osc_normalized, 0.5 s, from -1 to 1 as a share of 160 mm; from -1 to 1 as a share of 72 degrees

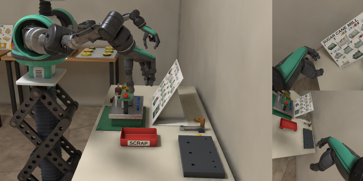R 474 -637 400, 14 -10 -98, 64 77 2, 70, tips 15 4 125, 23 89 126, 7 89 126, -10 40 66, -21 39 60. L 562 351 335, 0 0 -100, -100 1 0, 38, tips 16 -20 124, 24 -73 126, 6 -73 125, -10 -40 66, -22 -40 59. Base. Camera 452 -1538 692, 1 95 -33, 100 -1 0

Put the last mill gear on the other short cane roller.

[0.000, 0.000, 0.000, 0.000, 0.000, 0.000, -0.46, 0.000, 0.000, 0.000, 0.000, 0.000, 0.000, 0.000, 0.000, 0.000, 0.000, 0.000, 0.000, 0.000, 0.000, 0.000, 0.000, 0.000, 0.000, 0.000, 0.000, 0.000, 0.21, 0.000, 0.000, 0.000, 0.000, 0.000, 0.000, 0.000, 0.000, 0.000, 0.000, 0.000, 0.000, 0.000, 0.000, 0.000, -0.107, -0.278, 0.180]
